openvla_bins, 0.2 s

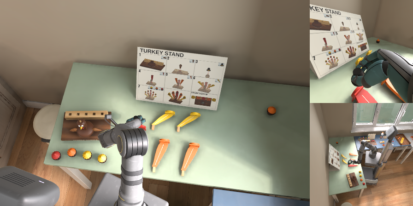R -87 72 1457, 3 -23 97, 98 -18 -8, 18, tips 13 23 104, 19 53 105, 4 55 105. Base. Camera 1474, -2 -43 -90

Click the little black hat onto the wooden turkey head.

90 130 121 139 131 131 11 130 128 127 128 128 128 128 128 128 128 128 128
